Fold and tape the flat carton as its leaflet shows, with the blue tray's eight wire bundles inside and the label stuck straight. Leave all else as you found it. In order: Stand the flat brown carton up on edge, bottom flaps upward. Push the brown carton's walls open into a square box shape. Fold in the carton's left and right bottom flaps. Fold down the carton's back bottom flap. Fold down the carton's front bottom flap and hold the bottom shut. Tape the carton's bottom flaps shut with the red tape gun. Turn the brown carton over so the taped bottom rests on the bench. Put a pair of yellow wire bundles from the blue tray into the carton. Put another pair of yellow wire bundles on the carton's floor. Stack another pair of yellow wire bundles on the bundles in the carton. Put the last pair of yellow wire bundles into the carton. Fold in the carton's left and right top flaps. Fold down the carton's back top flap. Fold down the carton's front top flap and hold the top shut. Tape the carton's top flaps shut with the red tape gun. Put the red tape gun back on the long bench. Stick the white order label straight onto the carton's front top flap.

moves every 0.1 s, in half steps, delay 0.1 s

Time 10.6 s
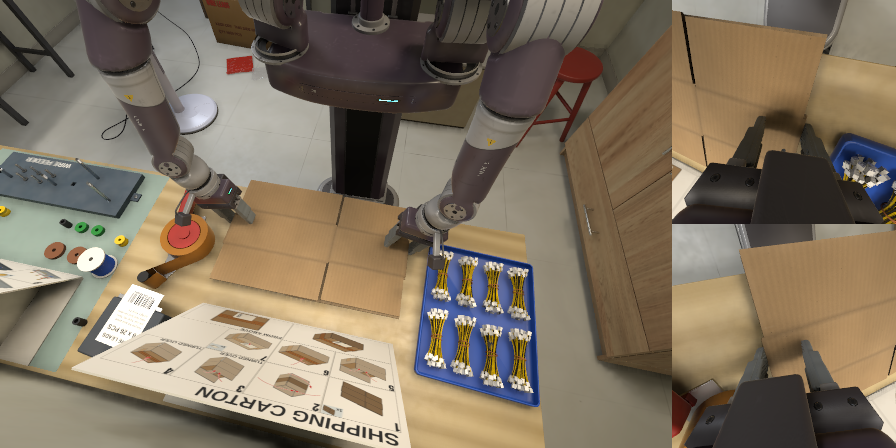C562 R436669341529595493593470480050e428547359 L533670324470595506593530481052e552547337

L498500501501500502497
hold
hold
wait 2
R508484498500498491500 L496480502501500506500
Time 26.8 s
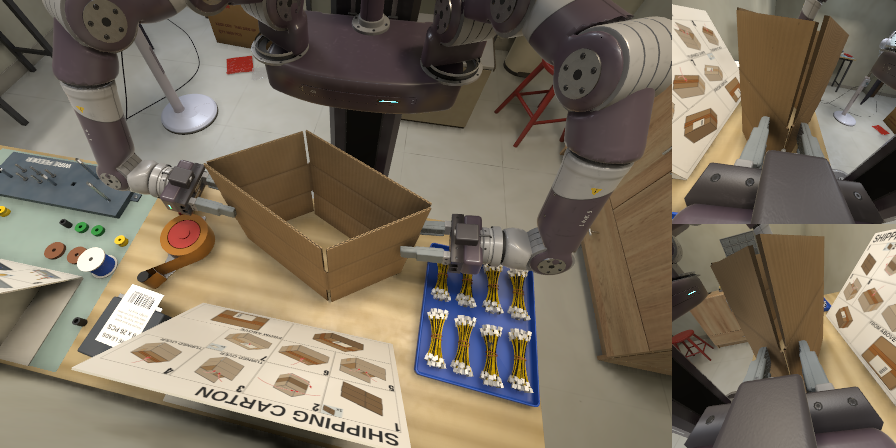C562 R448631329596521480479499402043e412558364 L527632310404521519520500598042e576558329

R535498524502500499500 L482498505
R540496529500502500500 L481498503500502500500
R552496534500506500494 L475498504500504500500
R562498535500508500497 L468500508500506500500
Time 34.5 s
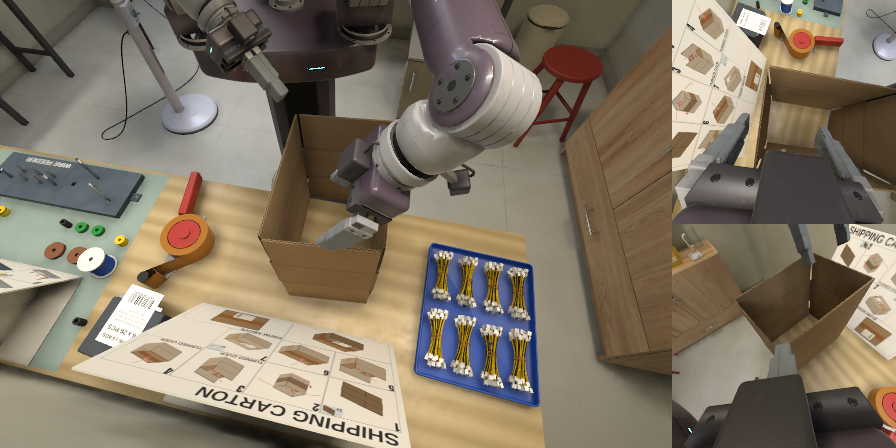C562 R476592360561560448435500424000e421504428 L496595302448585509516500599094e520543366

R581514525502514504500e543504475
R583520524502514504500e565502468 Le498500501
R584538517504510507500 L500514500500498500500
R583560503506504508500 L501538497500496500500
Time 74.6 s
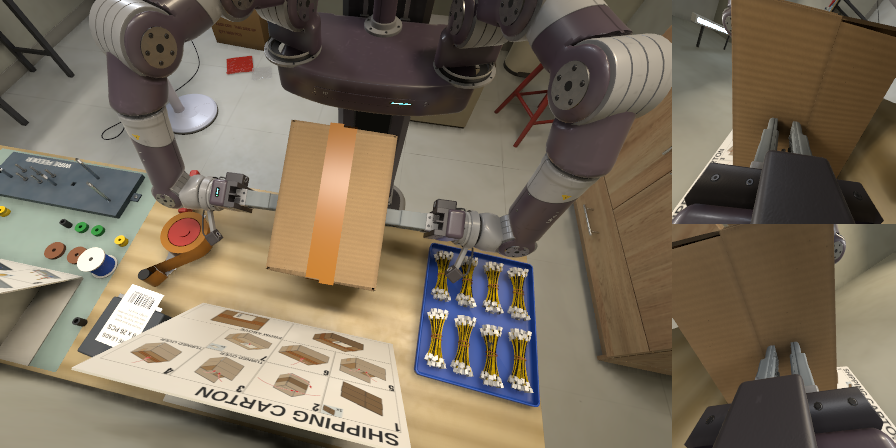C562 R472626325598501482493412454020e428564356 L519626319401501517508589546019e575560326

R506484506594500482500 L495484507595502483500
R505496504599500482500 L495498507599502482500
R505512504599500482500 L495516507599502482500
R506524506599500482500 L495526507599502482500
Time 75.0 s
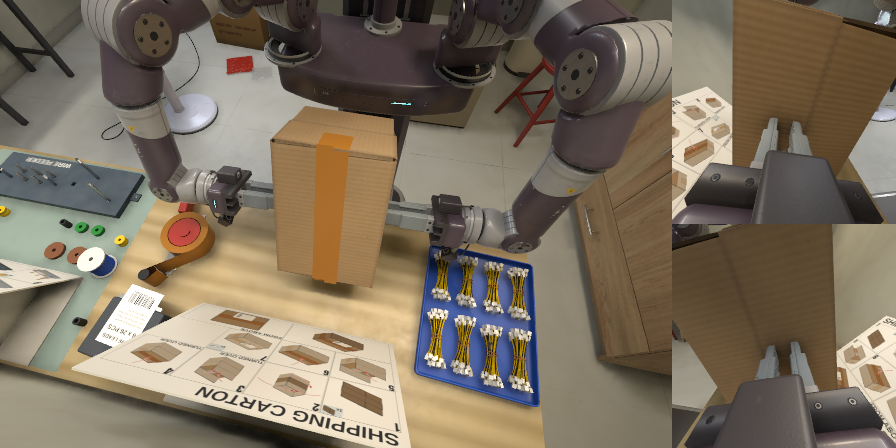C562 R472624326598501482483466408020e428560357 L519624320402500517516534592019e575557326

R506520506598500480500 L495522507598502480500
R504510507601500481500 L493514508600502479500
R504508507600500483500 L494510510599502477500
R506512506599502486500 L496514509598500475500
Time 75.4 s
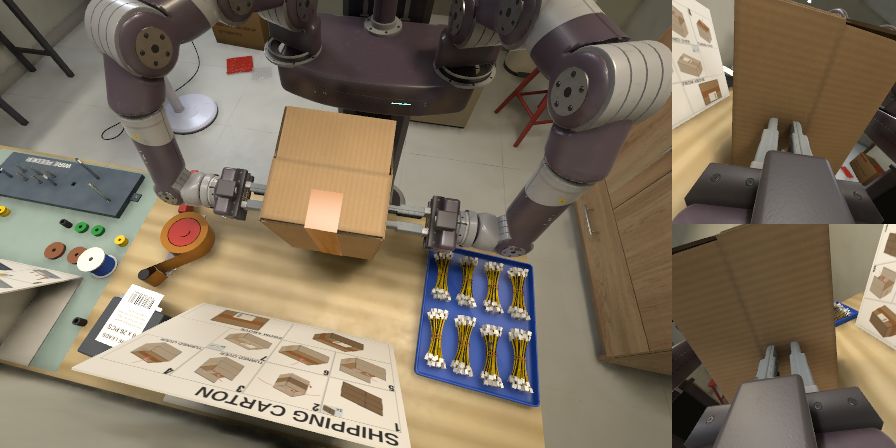C562 R472628327598501481483540410020e427564356 L519629321402500518516460590019e575561324

R504524507596504492500 L497524506591498472500
R503534505592506499500 L498534505584498467500
R502542504582506506500 L500542504575494462500
R502548504572508512500 L502548504563492460500
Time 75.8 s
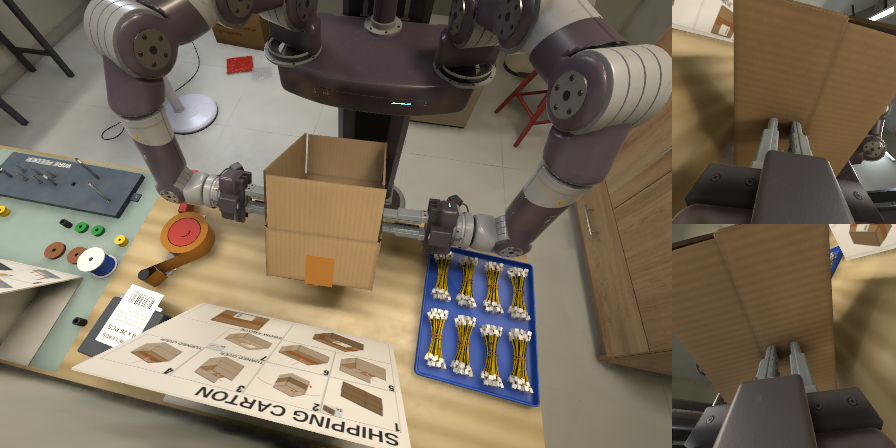C562 R472635328598510480483589459020e426564356 L519635322402509519500411545019e575562324

R502552504560510516500 L501552502550490462500
R502552504550508517500 L501552502539490468500
R501550502533506514500 L499550503525492475500
R501546502520504512500 L499546503514496479500
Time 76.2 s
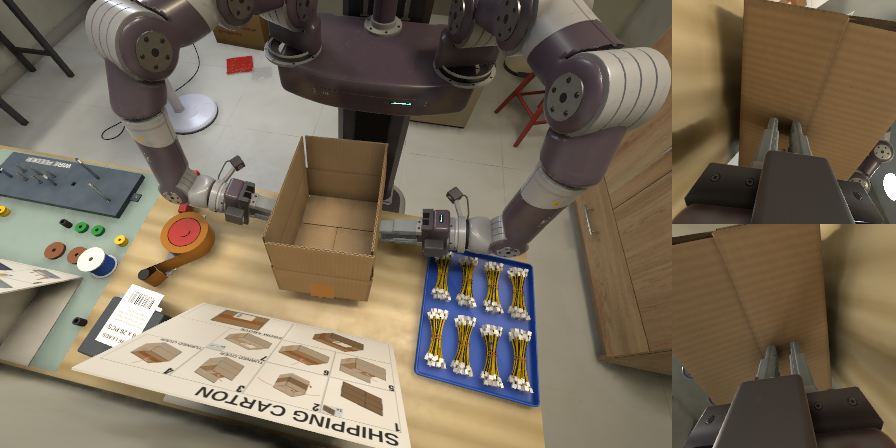C562 R471646329594527482472596500020e426565356 L520646321405527518475404510019e574563323

R504536503510502510500 L499536503506498486500
R504526503 L497526504501500493500
R504514503500500504500 L497514504
R505506502 L497504504499500498500
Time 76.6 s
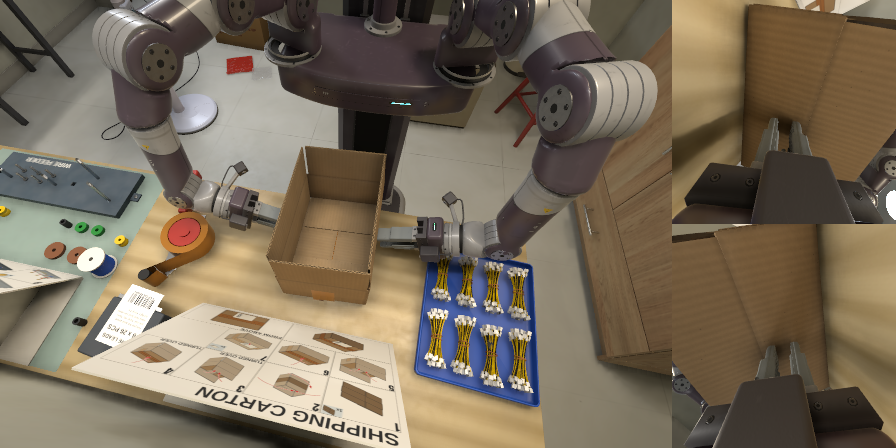C562 R470653329593533482467594507020e427568355 L520654321408534518467406506019e573566323

R505502502501500502500
hold
hold
R489494506 L521486498
R472486508 L544468493
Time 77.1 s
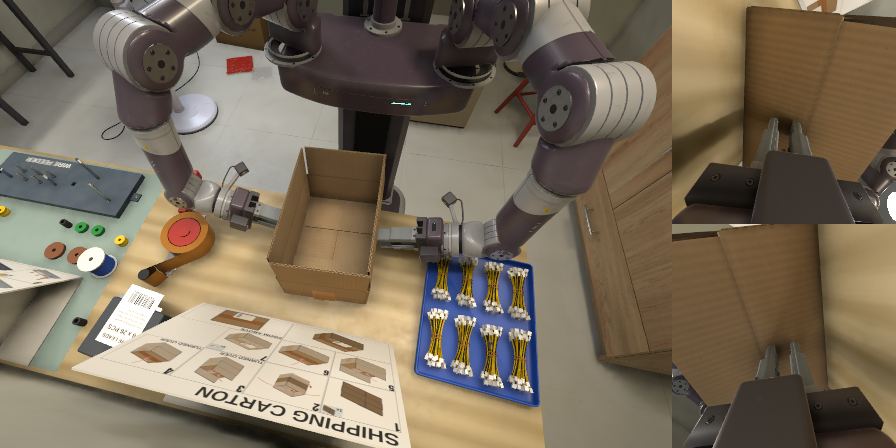C562 R470653329592534482467594507020e427568355 L520654321408534518466406506019e573566323

R464482508 L540434490497498499500
R462482509 L525408480492494498508
R462484509 L513424427473476492500
R468486508 L508458374451456485507
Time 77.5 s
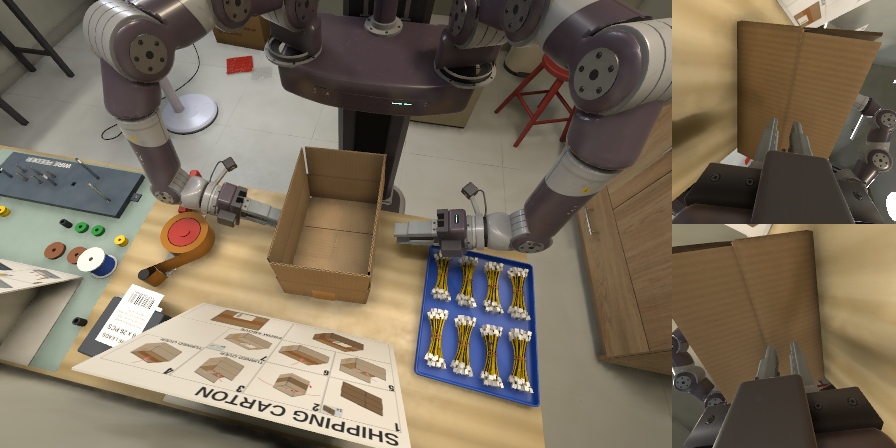C562 R463650330592534482466594507020e423566358 L528641318408536515465407508027e579553326

R481490503 L518472350445446477500
L536470350445444468510
L556466357449442459500
L572464367456438451511
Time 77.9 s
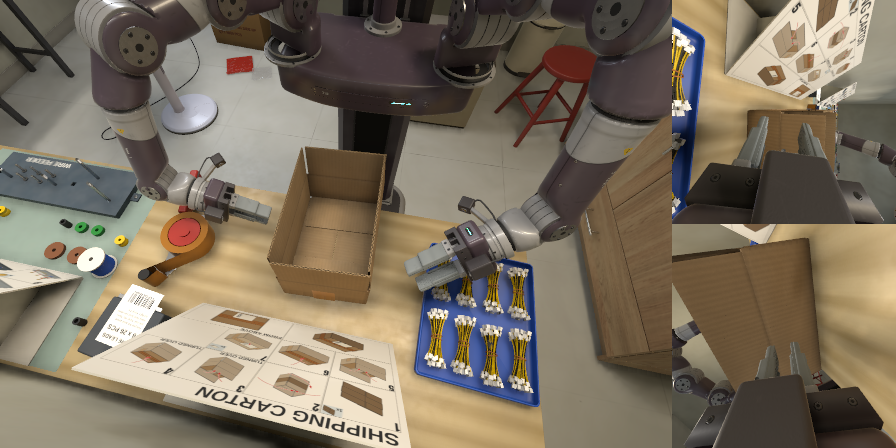C562 R458649331592534482466594507020e420565360 L532634288419548467444421525044e576541332

L591468390469436442500
Re501502502 L605476421483436439514e460456523
L596498472504446444500
L584518514524456451500
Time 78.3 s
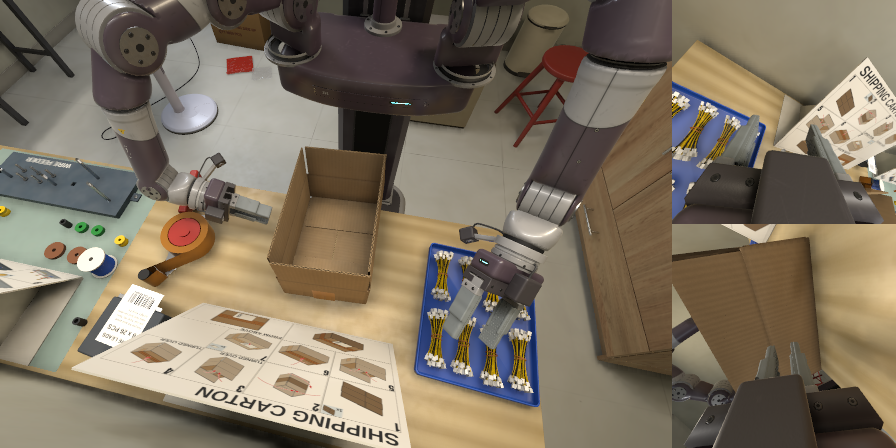C562 R459648331592534482466594507020e421565360 L551628264467559427410457506069e569531337

L559534548537478458507
L523550578548512463500
L502560603560534468508
L497556622568544475500
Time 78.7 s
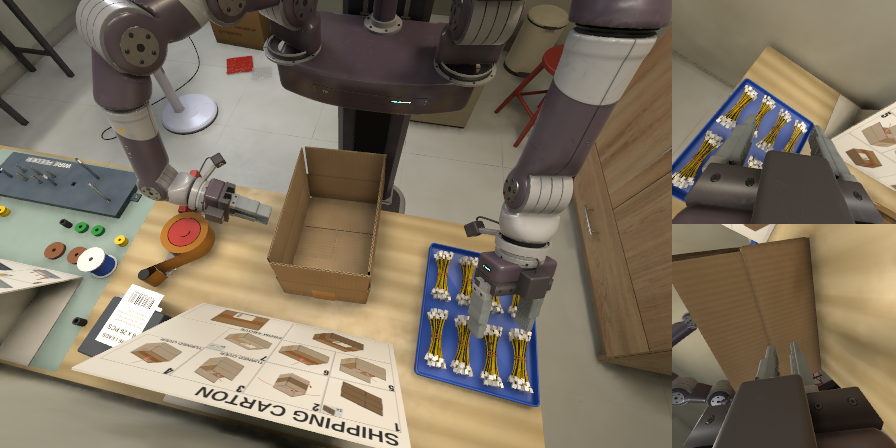C562 R459649331592534482466594507020e421565360 L564636273499581442401490488076e564527340

L499546630568546482503
L503528612558538490500
L498514582542526498500
L497506545522514499500
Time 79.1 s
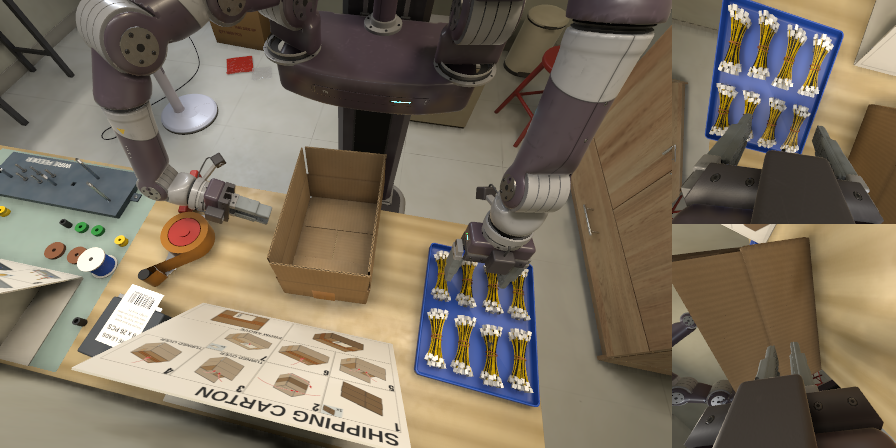C562 R459649331592534482466594507020e421565360 L563645298500599485402502518087e564527340

L499500516509504500500
hold
hold
L505532504
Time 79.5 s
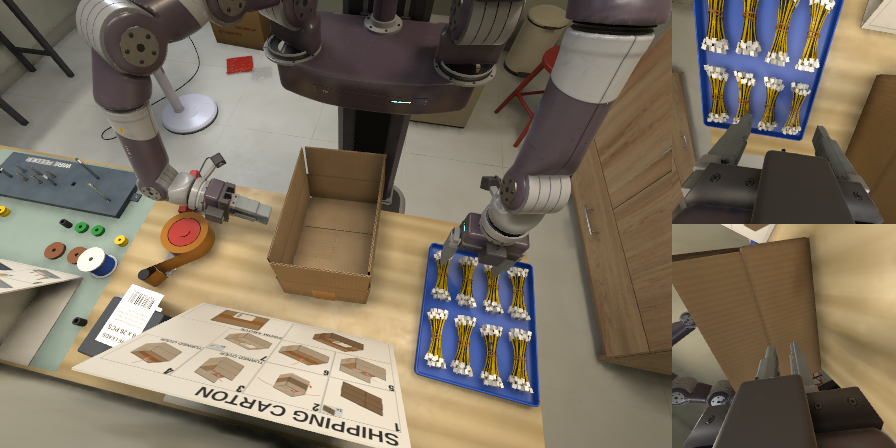C562 R459649331592534482466594507020e421565360 L562646303499600495403500524087e563527340

L508564507
L508578507500502500500
L506578508
L504568507
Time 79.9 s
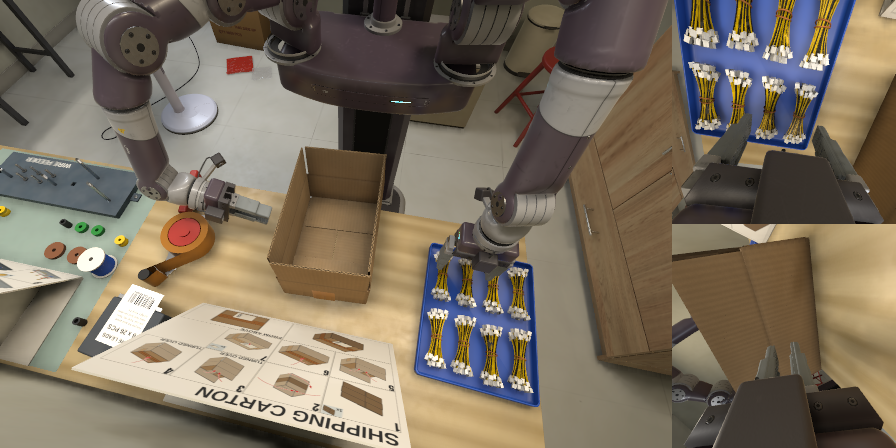C562 R459649331592534482466594507020e421565360 L563657304499600496403500525087e564535334

L502552504
L501528502
hold
L501498502
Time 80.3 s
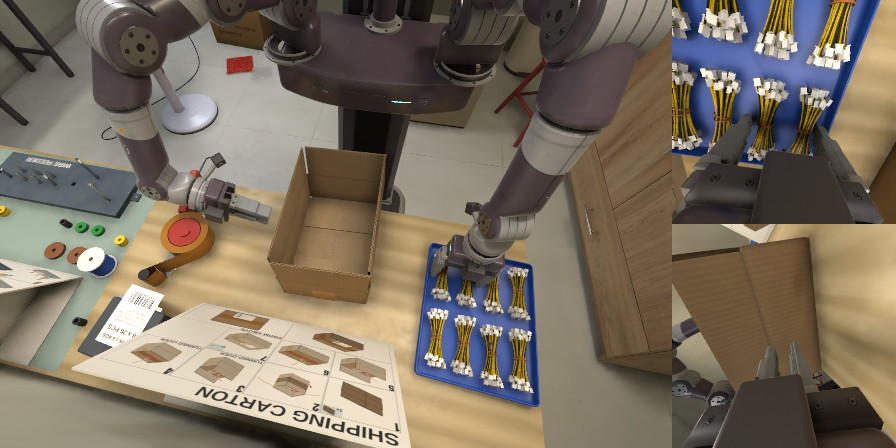C562 R459649331592534482466594507020e421565360 L564669305499600496403500525087e564545329

L501496502500500500478
L501498502
hold
hold
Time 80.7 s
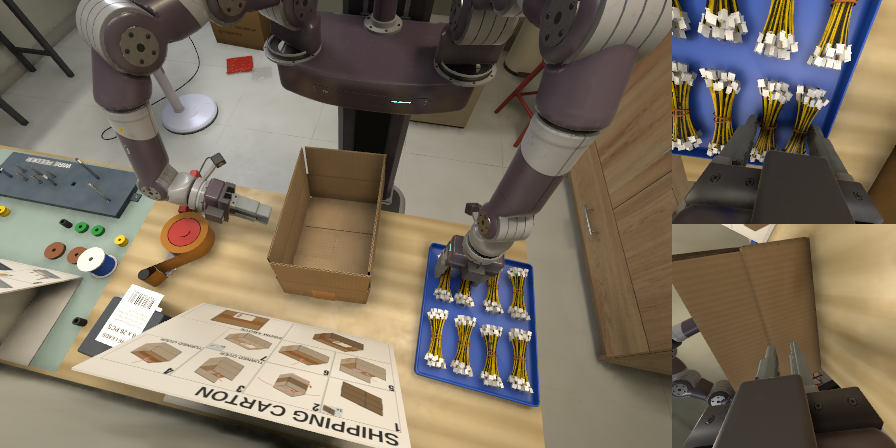C562 R459649331592534482466594507020e421565360 L564669305499600496403500525072e564545329

hold
hold
L501498502500500500505
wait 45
L501466502
L499430503498502501500
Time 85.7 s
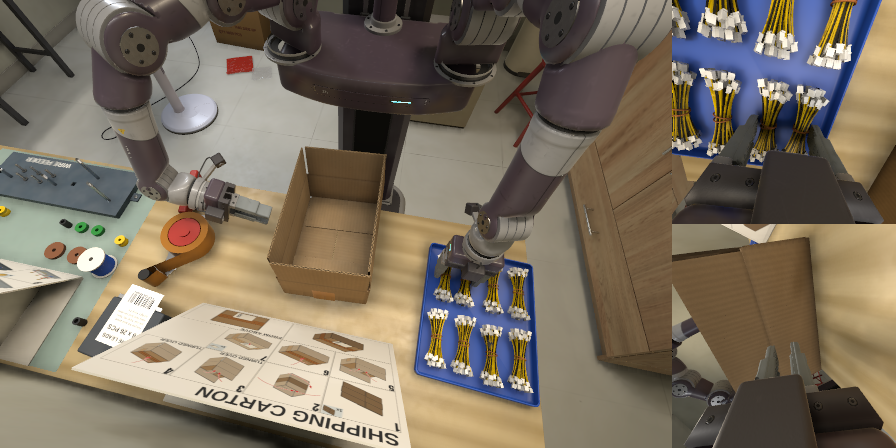C562 R459649331592534482466594507020e421565360 L564668305499600496403500525071e564545329

L493404508500512500500
L484394513502528499500
L464396521502558499500
L446408531500586500500
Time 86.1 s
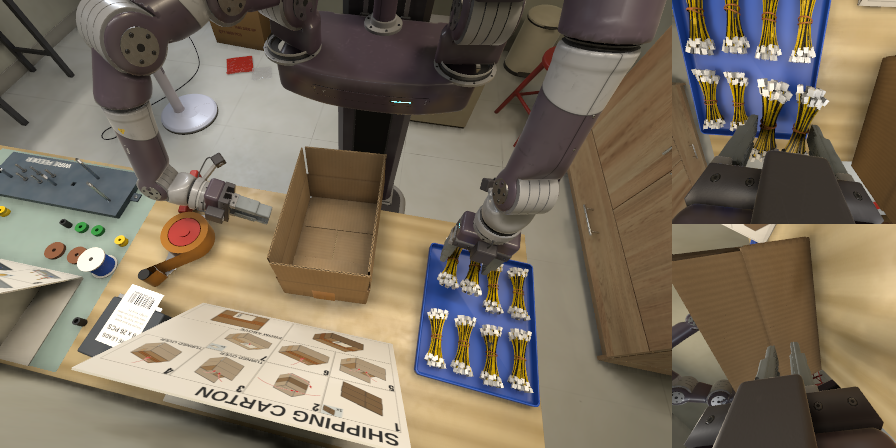C562 R459648331592534482466594507020e421565360 L561647306498600495408500540071e563529339

L440416536500600500500
L438420537503604501500
L437420538503606501500
L436422541502606499500
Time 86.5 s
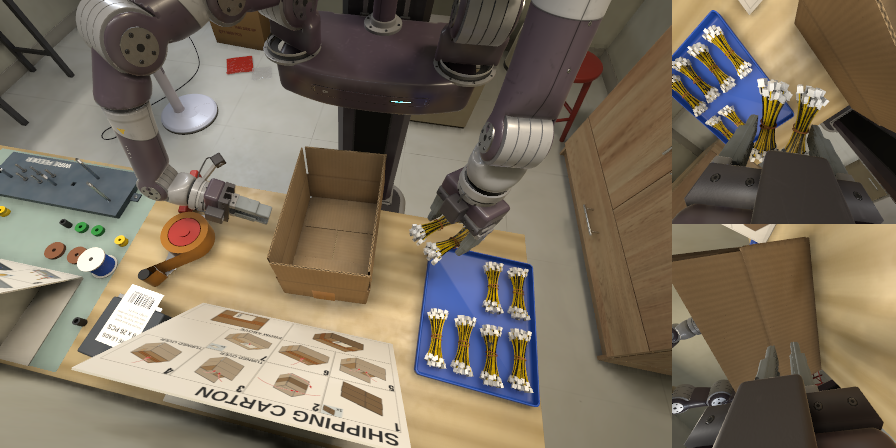C562 R459649331592534482466594507020e421565360 L548629314496600498461500592071e557516353

L434426542500606500500
L432434543503606501500
L426452544503606501500
L419472548501606502500
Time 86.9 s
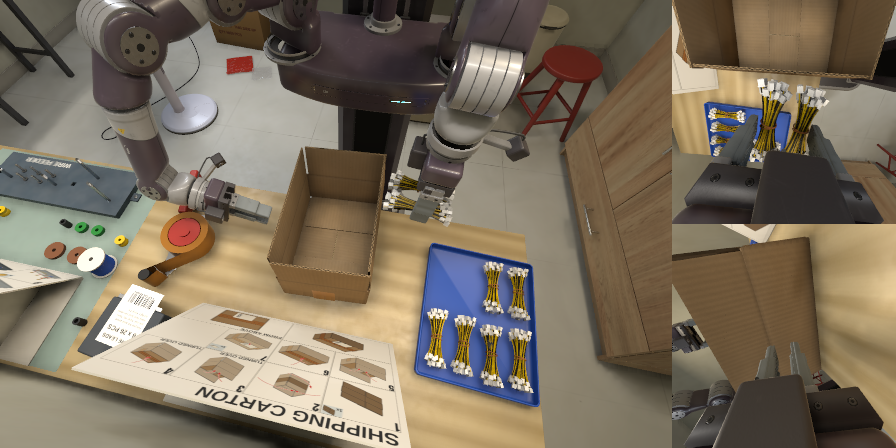C562 R459649331592534482466594507020e421565360 L533614322496600502539500592071e553508366

L412492551501606502500
L406506554501604502500
L404514558503604501500
L407518556503600501500
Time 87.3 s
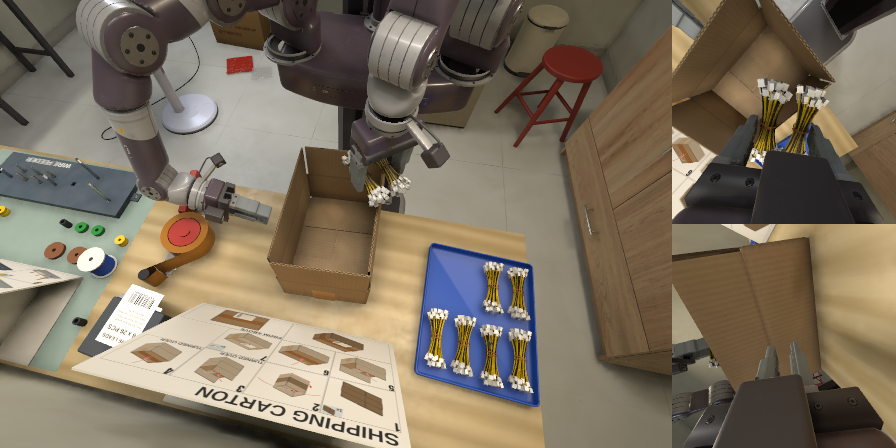C562 R459649331592534482466594507020e421565360 L513614333500600504593499537071e545508371

L424516545502580504500
L447512533502558504500
L474506519501532502500
hold
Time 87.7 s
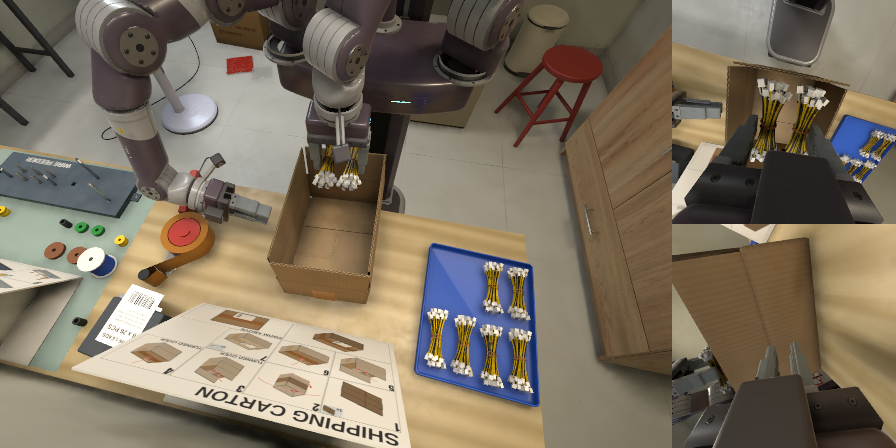C562 R458649331592534482466594507020e421565360 L498617341502600505599499484071e535511372

hold
hold
hold
L501526502
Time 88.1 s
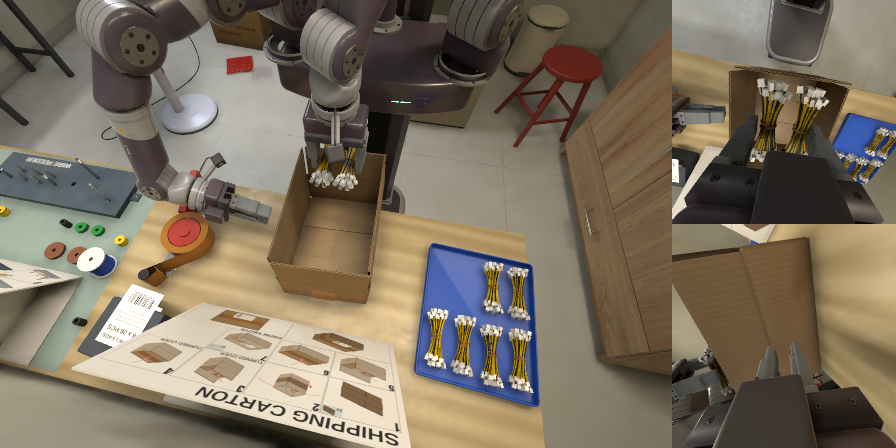C562 R459649331592534482466594507020e421565360 L498617341502600505598499482071e534511372

L501554502
L503578501499498503500
L503594501
L504600503
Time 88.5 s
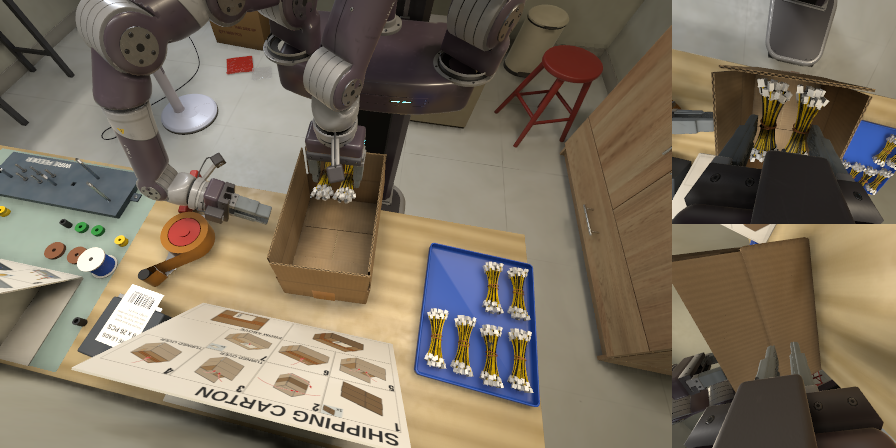C562 R458649331592534482466594507020e421565360 L498631341501600506598500483071e530516368

L504600503
L503602501
L503600501
L503582501
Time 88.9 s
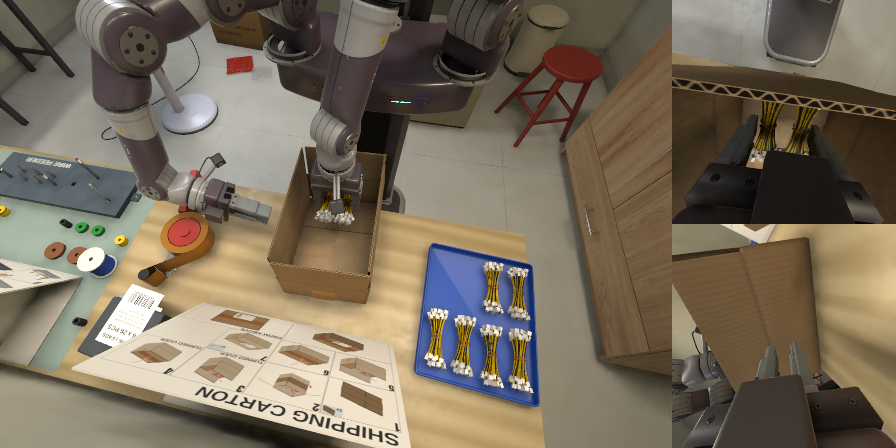C562 R458649331592534482466594507020e421565360 L498654341501600506598500483071e520530359

L504564503
L504546503500500500500
L503530501500500500510
L501514502498500501509
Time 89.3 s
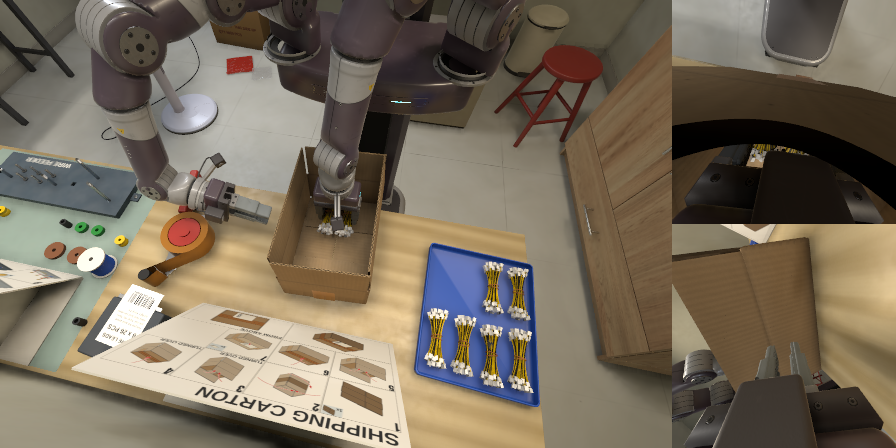C562 R459649331592534482466594507020e421565360 L498667341502600506598499483071e515543354

hold
L503498501500500500500
L503498501
hold
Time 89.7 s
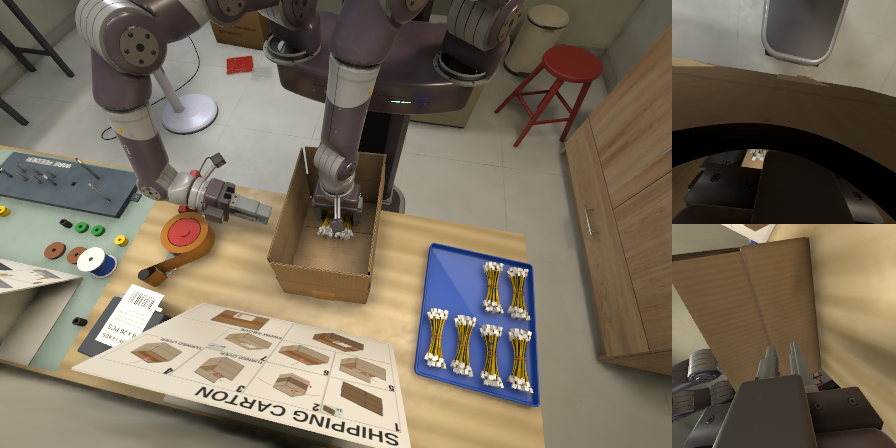C562 R459649331592534482466594507020e421565360 L498668341501600505599500483080e514544354

hold
L501466502
L501430502
L503404501
L504392503
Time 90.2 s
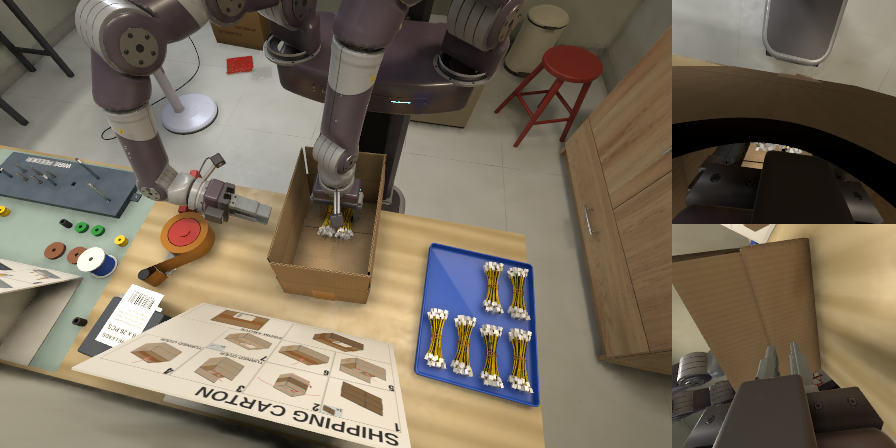C562 R458649331592534482467594507020e421565360 L498661341501600505599500483080e516538356

L503382501
L503380501
L501382502
L504384500502498499500
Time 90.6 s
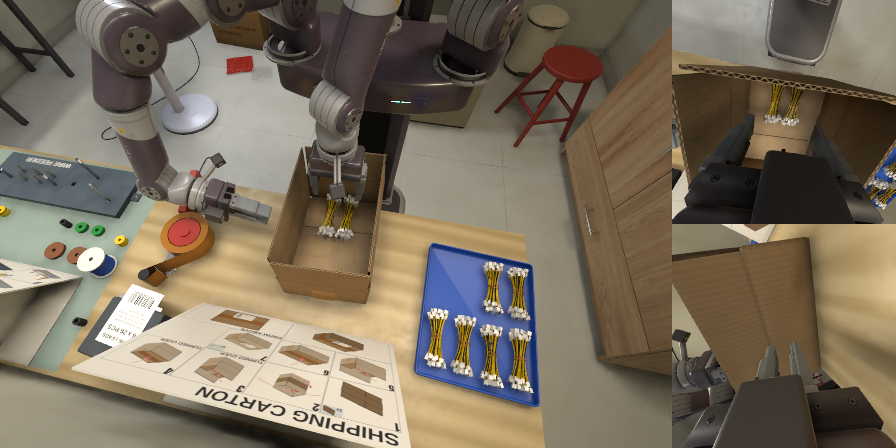C562 R459649331592534482467594507020e421565360 L498636341501600505599500483080e526521365

L513388491502484499500
L525400478502462499500
L539440459502434499500
L553478442502410499503
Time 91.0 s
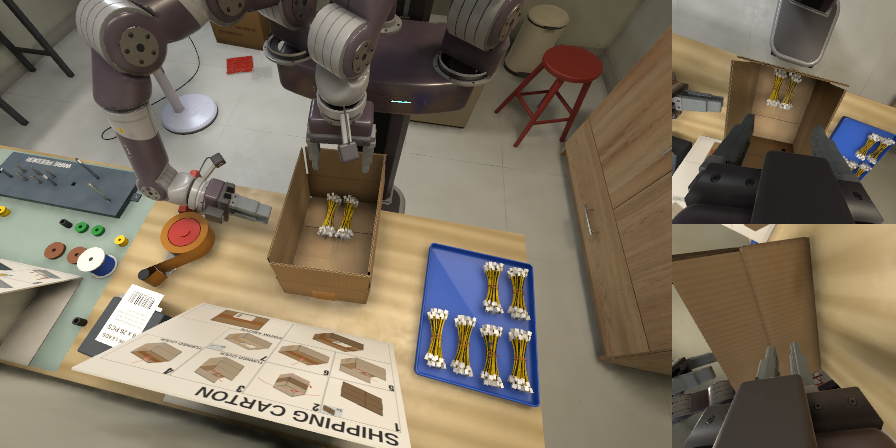C562 R458649331592534482467594507020e421565360 L500613339500600505600500497080e538509373

L560498434500398500500
L562504433499396498500
L565504434499396498500
L563504435499396498503
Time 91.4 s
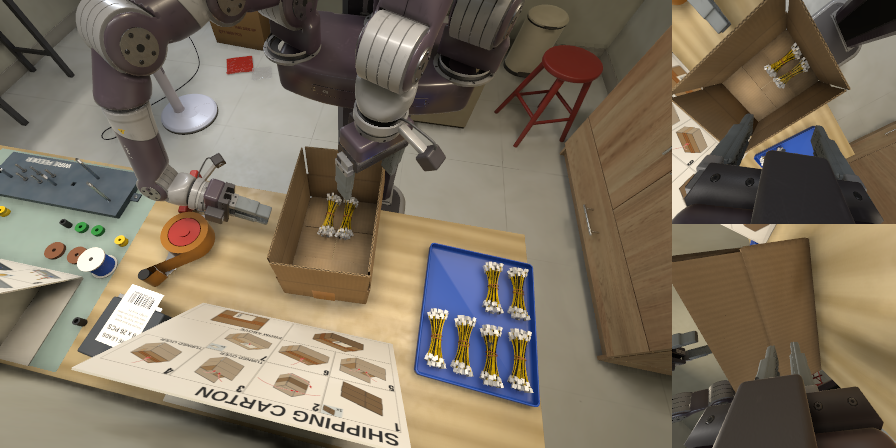C562 R459649331592534482466594507020e421565360 L512611325496600505577500564083e544509368

L564508432499396498500
L565514427500396500500
L567528421498398501500
L565542418496402502500
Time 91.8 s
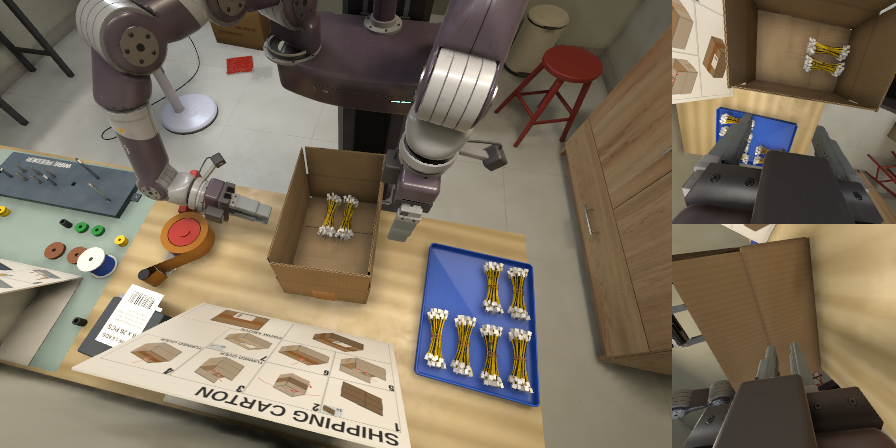C562 R458649331592534482466594507020e421565360 L525613310494600501510499600086e549512360

L562554420495410503500
L560564421495416503500
L558570422495422503500
L555572424495428503500
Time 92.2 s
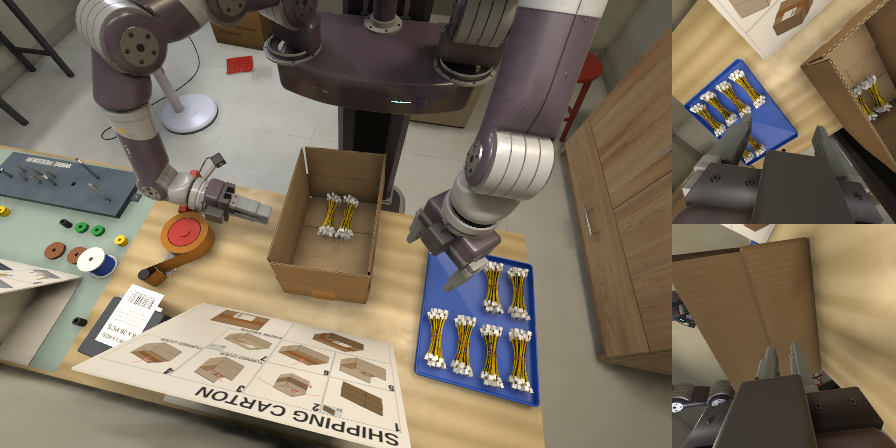C562 R459649331592534482466594507020e421565360 L538624293494600496444500583086e553521347

L555572424493430504500
L552568427493432504500
L543558441495442503500
L533542455495458503500
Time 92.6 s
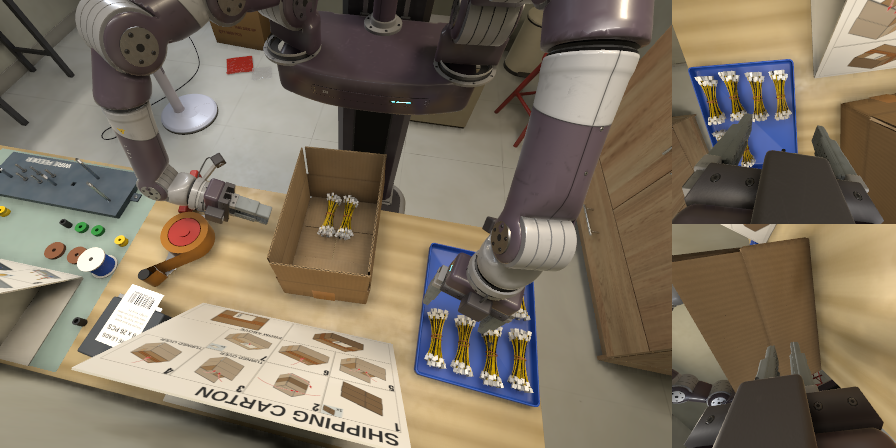C562 R459649331592534482466594507020e421565360 L550640276495599490410500543086e558536334

L519522476496478500500
L508506494497492499500
hold
hold
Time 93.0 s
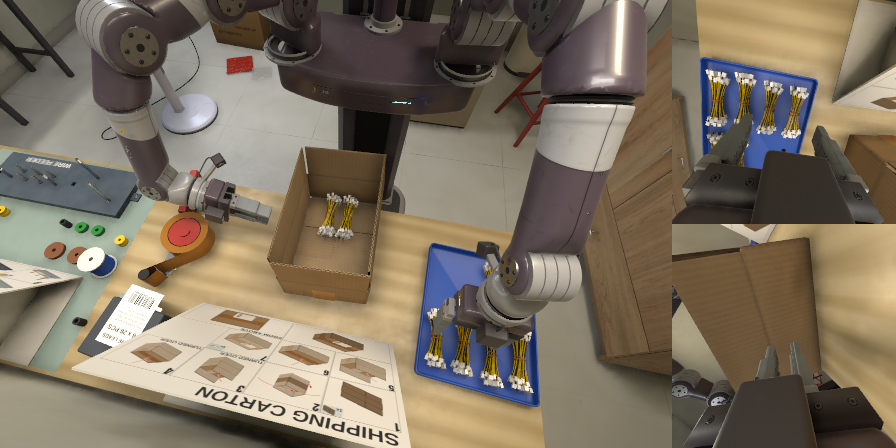C562 R459649331592534482466594507020e421565360 L554646270497599487403500525086e559542330

L505530502
L508562502500498500500
L508578502
L506578503
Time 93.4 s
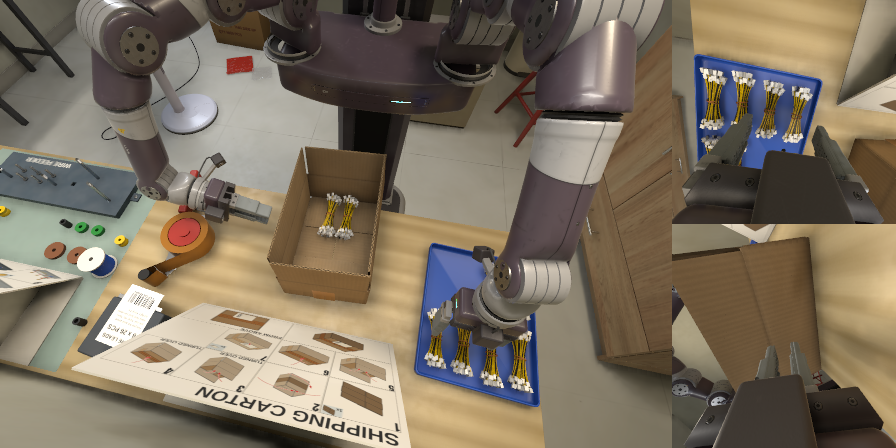C562 R459649331592534482466594507020e421565360 L555653270497599487403500524086e560547328

L505568504
L502552504
L501528502
L501510502
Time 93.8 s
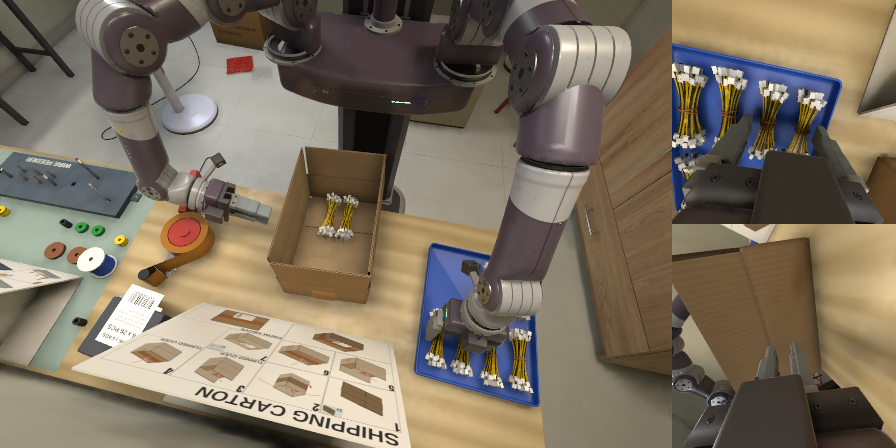C562 R459649331592534482466594507020e421565360 L556668271497599487403500524086e560558324

hold
L501498502498500501479
hold
L501498502
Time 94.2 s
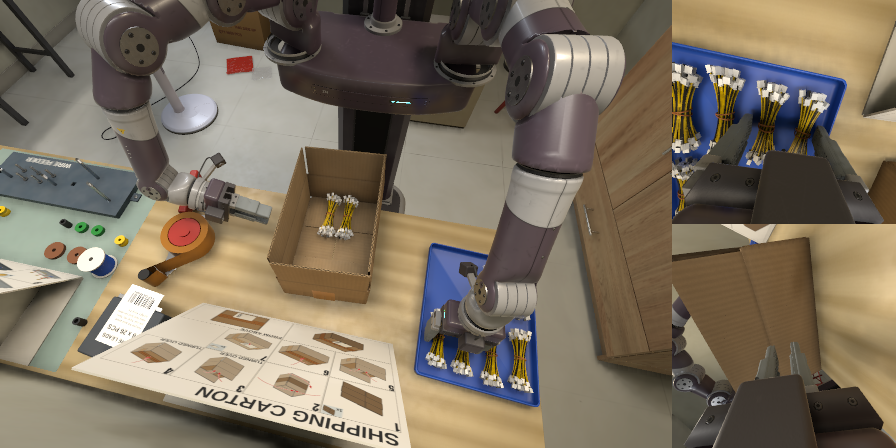C562 R459649331592534482466594507020e421565360 L556669271497599487403500524082e560559324

hold
hold
hold
L501498502500500500506
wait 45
L501468502
L499436503
L496412505
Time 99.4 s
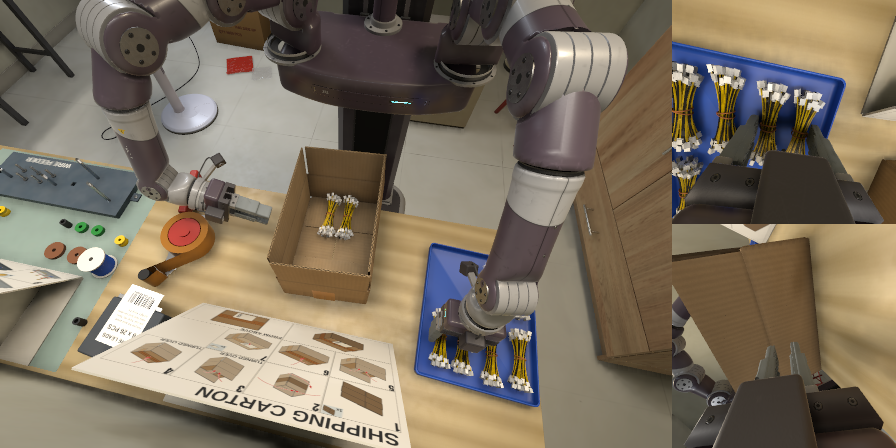C562 R459649331592534482466594507020e421565360 L556667271497599486403500524070e560557324

L488400511
L473398521502498499500
L460406530
L448410539
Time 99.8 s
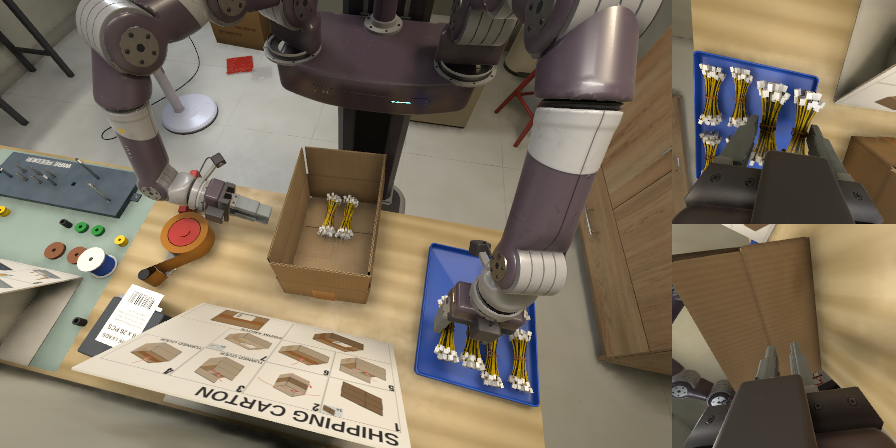C562 R459649331592534482466594507020e421565360 L552647273497599486403500523070e558541331

L444414543501498502500
L442416544
L440418545501498502500
L436424545
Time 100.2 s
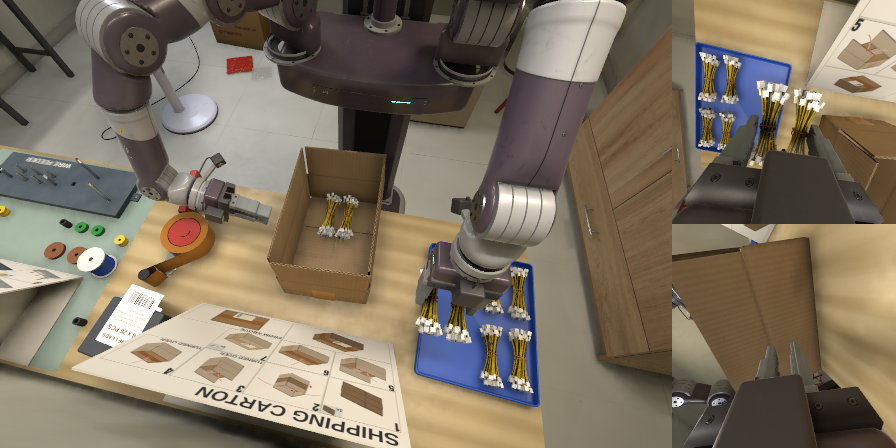C562 R459649331592534482466594507020e421565360 L540628281497599486402500522070e553526342

L430432548502498499500
L424450554502496499500
L416468558
L409488559501498502500
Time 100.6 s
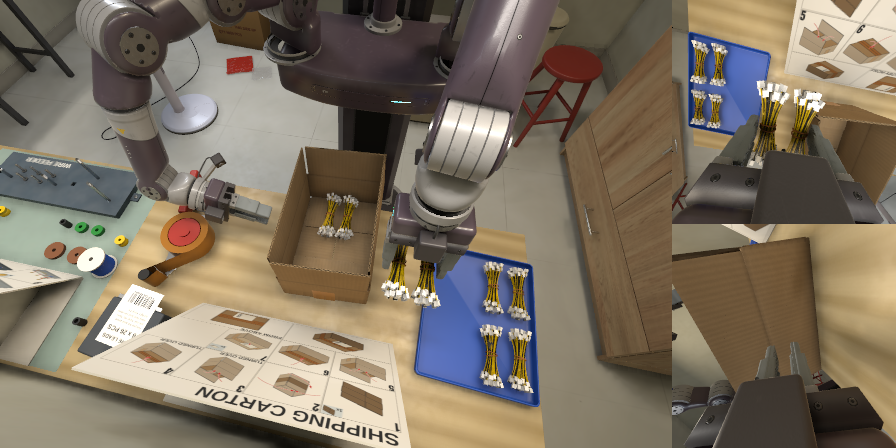C562 R459649331592534482466594507020e421565360 L525614291498599486402501519070e546517353

L411506559
L411514559
L415516557501498502500
L430514548
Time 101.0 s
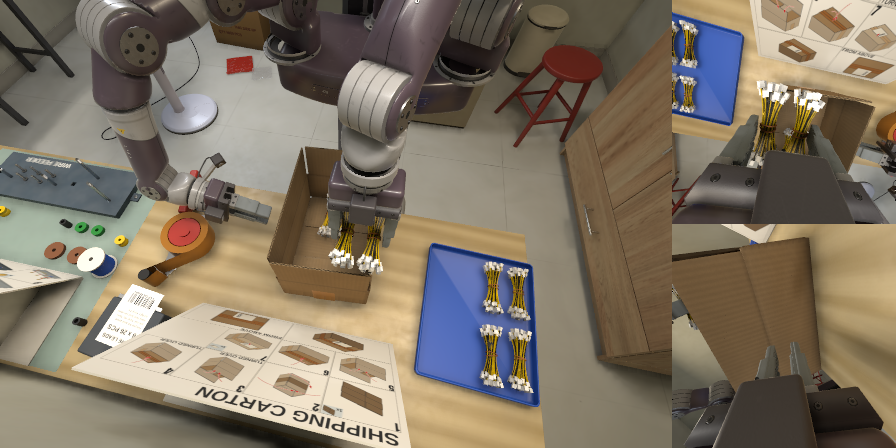C562 R459649331592534482466594507020e421565360 L505614304499599486402501518070e537517359

L451510535
L475506520
hold
hold
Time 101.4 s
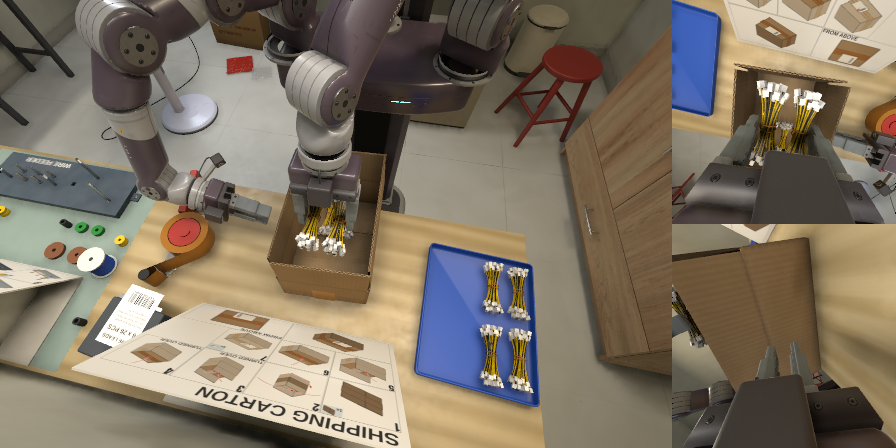C562 R458649331592534482466594507020e421565360 L493617311499599486402501517070e531519361

hold
hold
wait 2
L503496501
hold
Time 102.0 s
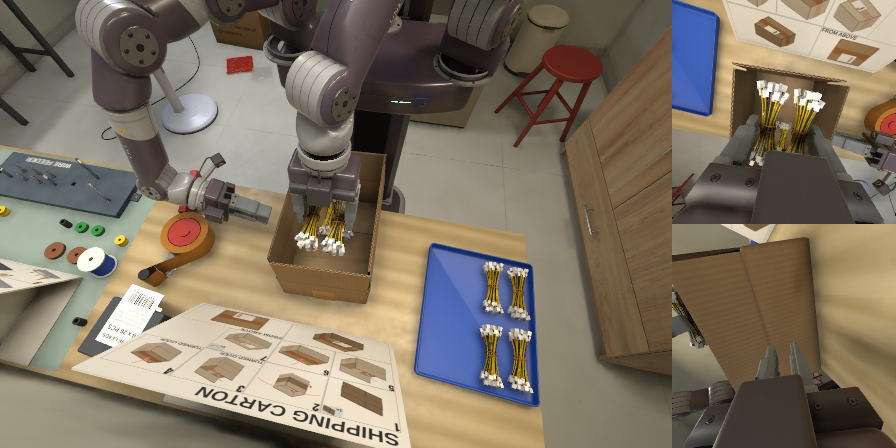C562 R458649331592534482466594507020e421565360 L493617311498599486402501518070e531519361

hold
hold
L501524502
L501554502501502502500
L500580500
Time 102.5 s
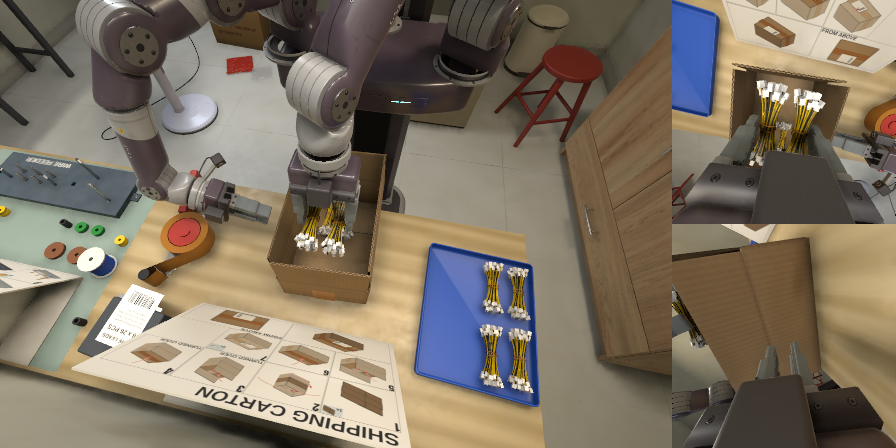C562 R459649331592534482466594507020e421565360 L493619311498599487402501517070e531520361

L501594502
L501600502
L501600502498502501500
L504602503
